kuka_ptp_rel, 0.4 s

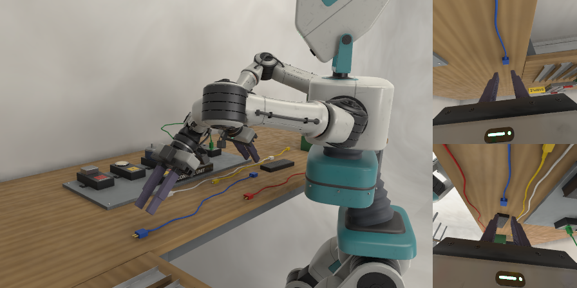R joints 111 7 -121 96 -64 104 11, 354 -168 76, -24 -64 -73, 92 -39 3, 35. L joints 106 45 -118 111 -118 98 -48, 499 364 74, 29 61 -74, -91 40 -3, 35. Torso joints 280. Base. Camera 54 1157 474, 30 -92 -25, -95 -32 3

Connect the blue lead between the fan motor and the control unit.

R: PTP_REL {A1 -2.61, A2 -2.31, A3 -1.21, A4 -1.97, A5 -0.40, A6 0.14, A7 -1.80}
L: PTP_REL {A1 -1.39, A2 0.13, A3 -2.17, A4 -0.16, A5 -3.10, A6 -1.02, A7 -0.88}
